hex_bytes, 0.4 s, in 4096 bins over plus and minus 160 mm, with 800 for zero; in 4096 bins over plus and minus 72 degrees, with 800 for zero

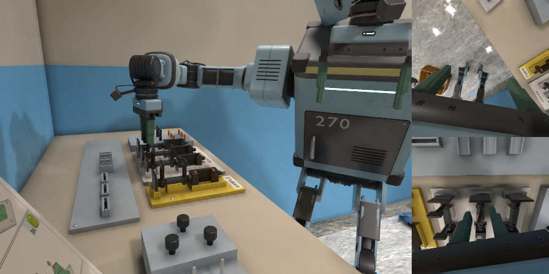R -173 217 759, -1 100 -1, -56 0 83, 34. L 271 51 463, 0 100 0, -87 0 49, 110. Base. Camera 300, 1 27 96, 100 -2 0

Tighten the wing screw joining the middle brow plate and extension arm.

8007FF7F98047FA289B12800800800800800800000800800800
